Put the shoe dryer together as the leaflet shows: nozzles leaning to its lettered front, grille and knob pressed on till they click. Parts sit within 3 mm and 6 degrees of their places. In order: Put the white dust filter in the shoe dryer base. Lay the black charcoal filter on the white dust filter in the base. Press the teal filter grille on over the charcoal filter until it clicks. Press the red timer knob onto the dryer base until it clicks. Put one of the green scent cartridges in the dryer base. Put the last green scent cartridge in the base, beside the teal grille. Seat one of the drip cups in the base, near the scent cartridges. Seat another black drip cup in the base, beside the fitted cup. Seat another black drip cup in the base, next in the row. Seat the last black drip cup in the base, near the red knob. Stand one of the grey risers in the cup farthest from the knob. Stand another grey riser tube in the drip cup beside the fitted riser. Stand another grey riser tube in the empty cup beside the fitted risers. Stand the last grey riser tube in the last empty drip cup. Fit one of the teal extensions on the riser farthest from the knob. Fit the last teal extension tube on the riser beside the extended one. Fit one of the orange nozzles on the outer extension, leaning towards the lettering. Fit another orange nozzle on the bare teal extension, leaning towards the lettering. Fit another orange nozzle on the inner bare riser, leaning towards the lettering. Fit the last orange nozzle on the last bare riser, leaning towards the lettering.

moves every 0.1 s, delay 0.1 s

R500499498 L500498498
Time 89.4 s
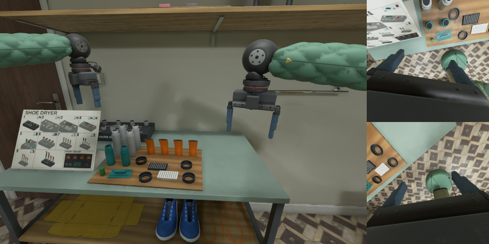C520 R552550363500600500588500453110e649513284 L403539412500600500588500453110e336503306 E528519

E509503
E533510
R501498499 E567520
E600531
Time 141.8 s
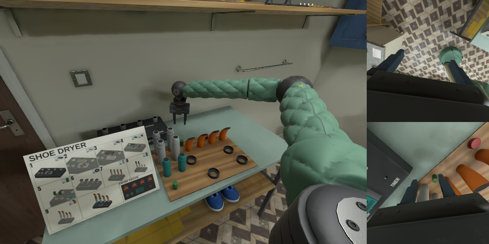C533 R502634450500600500600500496050e609557386 L290534226500600500582500557110e354499118 E465533

R552508506500477500500e528502485
R554511506500478500500e527504485
R553512506500479500500
R552515506500481500500
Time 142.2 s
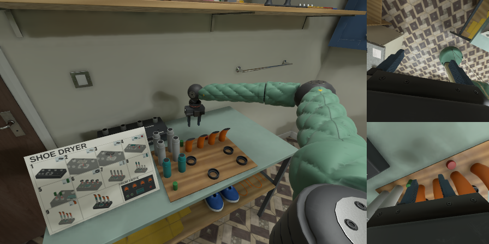C533 R525639453499600500595500530050e624558377 L290534226500600500582500557110e354499118 E465533

R543518505500487500500
R533521504500493499500
R520520502500497499500
R509516500
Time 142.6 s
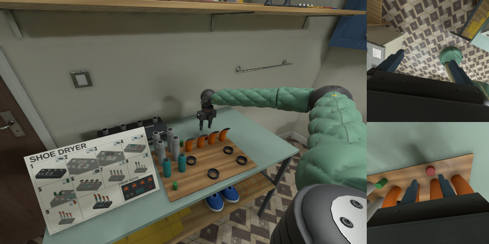C533 R539648455500600500591500542050e630561372 L290534226500600500582500557110e353499118 E465533

R502510499
hold
L501499498
R501498499
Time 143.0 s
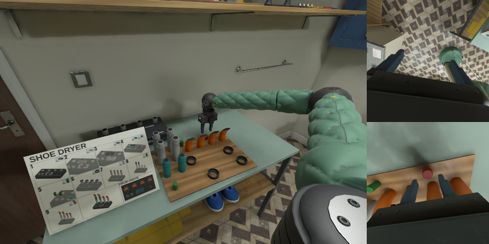C533 R539651455500600500591500542050e630561372 L290534226500600500582500557110e354499118 E465533

hold
hold
hold
R498498499
hold
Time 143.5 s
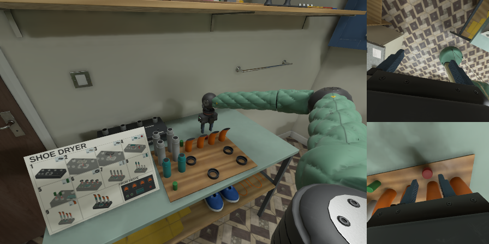C533 R539651455500600500591500542050e630561373 L290534226500600500582500557110e354499118 E465533

hold
hold
R501509499
R501518499
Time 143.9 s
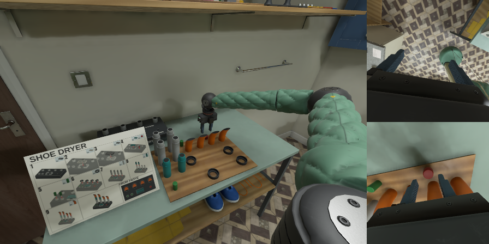C533 R539653455500600500591500542050e629562373 L290534226500600500582500557110e354499118 E465533

R501522499
R501521500e489503508
R501515500
R500508499
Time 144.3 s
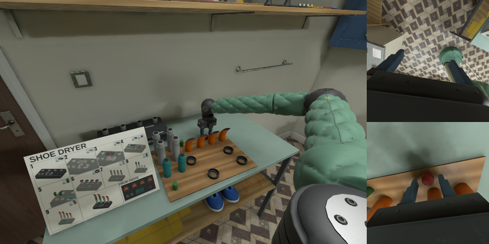C533 R539662455500600500591500542050e627563374 L290535226500600500582500557110e354499118 E465533

R501504498
hold
hold
R500499499500500500470
hold
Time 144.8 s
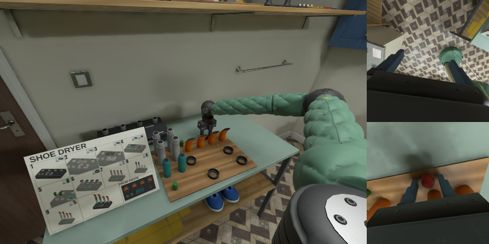C533 R539663455500600500591500542050e627564374 L290535226500600500582500557110e354499118 E465533

hold
hold
hold
hold
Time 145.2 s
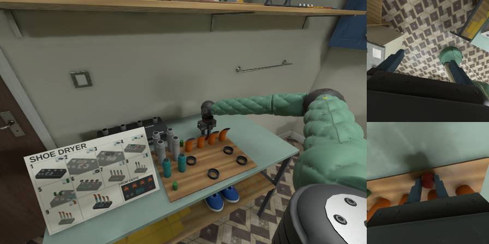C533 R539663454500600500591500542031e627564375 L290535226500600500582500557110e354499118 E465533

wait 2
R501494500
R500488500
R494478499
R485470499
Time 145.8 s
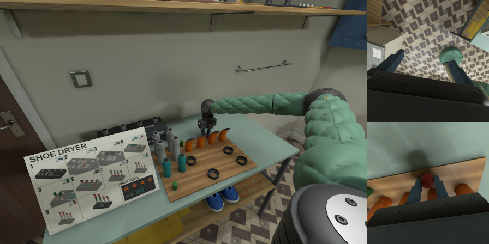C533 R539660455500600500591500542031e627563374 L290535226500600500582500557110e354499118 E465533

R467466500
R451469500
R438473500e457493527
R436479500
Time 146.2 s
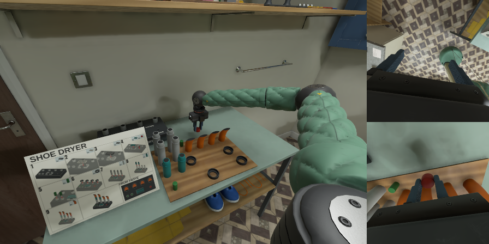C533 R519646455500600500591500542031e617560381 L290534226500600500582500557110e353499118 E465533

R435481501
R436483500
R434485500
R435488499e441497522
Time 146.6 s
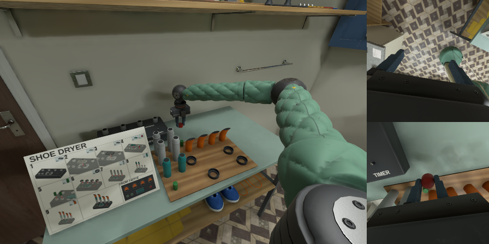C533 R491639456500600500591500542031e597558391 L290534226500600500582500557110e354499118 E465533

R440492500e444497518
R448495501
R459503500
R471508500
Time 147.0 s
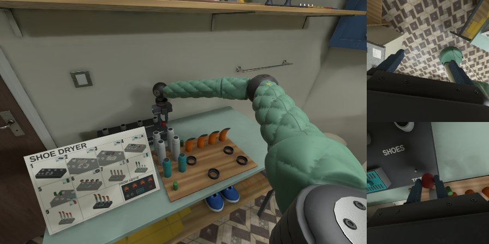C533 R468638456501600500591500542031e578558397 L290535226501600500582500557110e355499117 E465533

R484511500
R495511500
R501507499
hold
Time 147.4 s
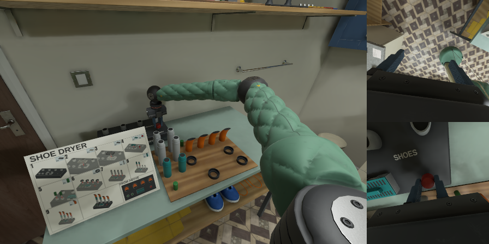C533 R463642456500600500591500542031e573560398 L291534226500600500582500557110e355499117 E465533

hold
hold
hold
hold
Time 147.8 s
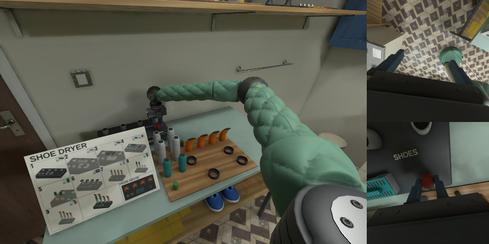C533 R463642456500600500591500542031e573560398 L291534226500600500582500557110e355499117 E465533

R502499500
hold
R503499500
R503499500
R503499500
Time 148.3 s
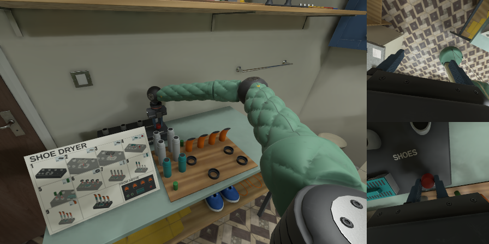C533 R463642457500600500591500542031e573560398 L291534226500600500582500557110e355499117 E465533

hold
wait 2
R500500500
R499501500
R499502500
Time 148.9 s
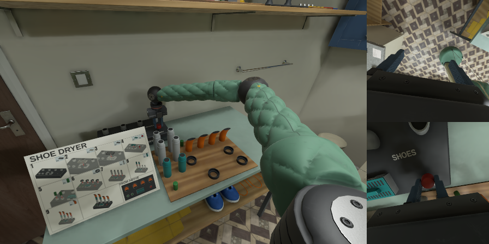C533 R463643457500600500591500542031e573560398 L291534226500600500582500557110e355499117 E465533

R500502500
R501503500
R502503500
R502504500
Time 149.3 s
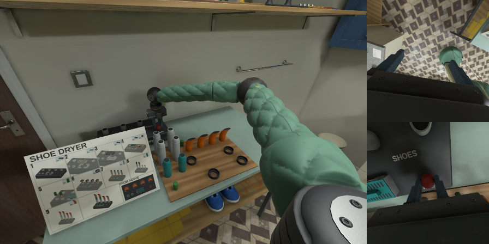C533 R463644457500600500591500542031e572561398 L291534226500600500582500557110e355499117 E465533

R501504499
R501504499
R501504500
R502504500
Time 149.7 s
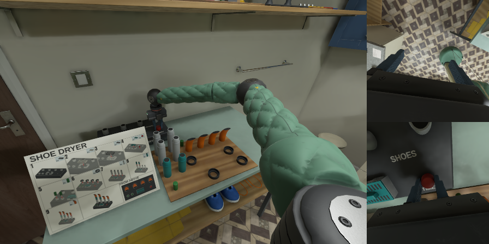C533 R463646457500600500591500542031e572562398 L291534226500600500582500557110e355499117 E465533

R502504500
R502506500
R502508500
R501510500
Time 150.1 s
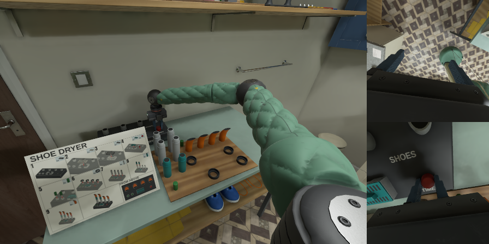C533 R463647457500600500591500542031e572563399 L291535226500600500582500557110e355499118 E465533

R501512500
R501512500
R501500501
R501499500
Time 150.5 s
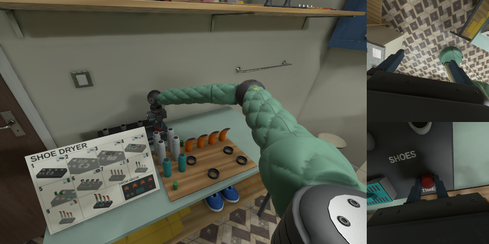C533 R462648458500600500591500542031e571563399 L290535227500600500582500557110e354499119 E465533

hold
hold
hold
hold
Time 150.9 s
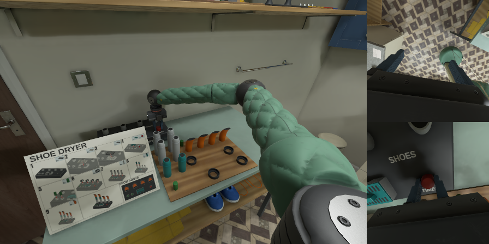C533 R463648457500600499591500542031e572563398 L291534226500600500582500557110e355499118 E465533

R501499500500500501513 L502499499
hold
hold
hold
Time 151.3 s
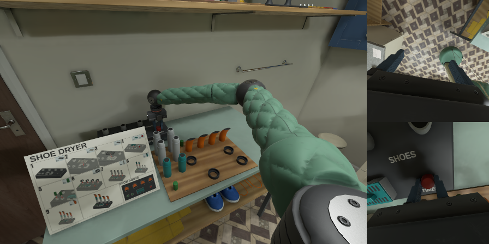C533 R463648457500600500591500542044e572563398 L291535226500600500582500557110e355499117 E465533

hold
R502493499
R502484499
R507477497
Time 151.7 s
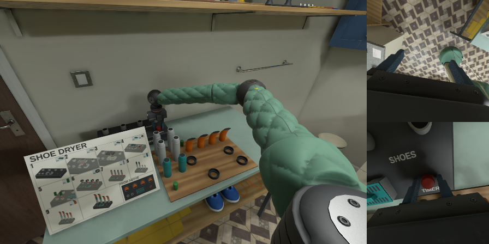C533 R463646457500600500591501542044e573562398 L291534226500600500582500557110e355499117 E465533

R516476492500501499497
R530480485497506498500
R543486477494511498500
R550494473491515498500e536498491
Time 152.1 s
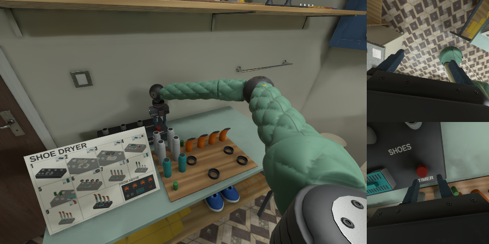C533 R472637452501600497593500537041e585559395 L291535226500600500582500557110e355499117 E465533

R551500472490517497500e536499489
R547504473490516497500
R542508476492513498500
R533513481494508499500
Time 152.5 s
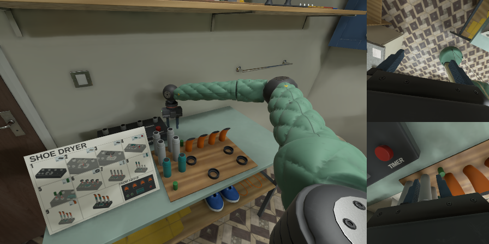C533 R491638440502599484599500515041e602559389 L290534226500600500582500557110e354499118 E465533

R523517487497504500500
R514518492
R507515497
R502509499
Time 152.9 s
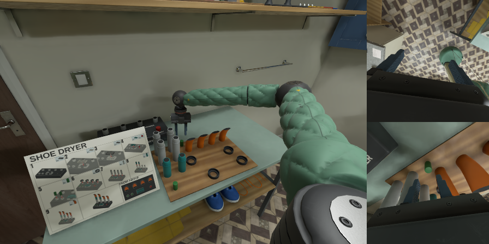C533 R500645436502598481600500509041e607562387 L290534226500600500582500557110e354499118 E465533

hold
hold
hold
hold
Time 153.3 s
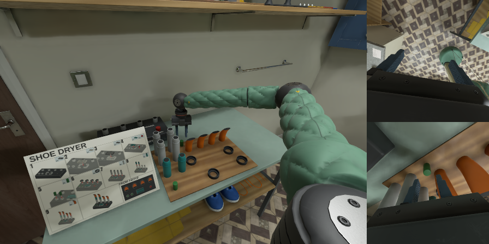C533 R500647436502598480600500509041e607562387 L290534226500600500582500557110e354499118 E465533

hold
R500499500
R499499500
hold
